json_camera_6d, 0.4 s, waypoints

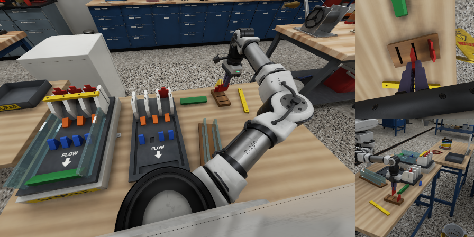R 266 -194 662, 0 62 79, -18 -78 60, 4. Base. Head -10 52. Camera 509, 0 -62 -78
{"arm": {"position": [0.266, -0.194, 0.662], "rotation": [-0.984, 0.138, -0.112, -0.178, -0.776, 0.605], "gripper": 0.004}, "base": [0.000, 0.000, 0.000], "head": [-0.182, 0.899]}

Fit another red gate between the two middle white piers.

{"arm": {"position": [0.231, -0.247, 0.583], "rotation": [-0.984, 0.138, -0.112, -0.178, -0.776, 0.605], "gripper": 0.000}, "base": [0.000, 0.000, 0.000], "head": [-0.182, 0.899]}
